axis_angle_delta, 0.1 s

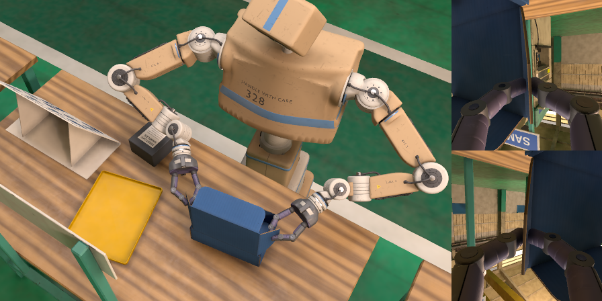R 471 -133 1025, 81 53 -25, -55 84 -1, 0, tips 0 -7 145, 0 6 145. L 472 149 1025, 81 -53 -25, 55 83 1, 0, tips 0 8 145, 0 -5 146. Base. Camera 1107 272 2333, -53 -23 -81, -40 92 0

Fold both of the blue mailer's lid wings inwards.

right position: -0.7 2.5 0.1; rotation: 0.04 -0.03 -1.00 9.5; gripper: 0.0; thumb: 0.0 2.4 -1.5; index: 0.0 -3.3 -2.2
left position: -0.8 -2.4 0.1; rotation: -0.03 -0.04 1.00 9.4; thumb: 0.0 -2.5 -1.5; index: 0.0 3.4 -2.4
base: 0.0 0.0 0.0
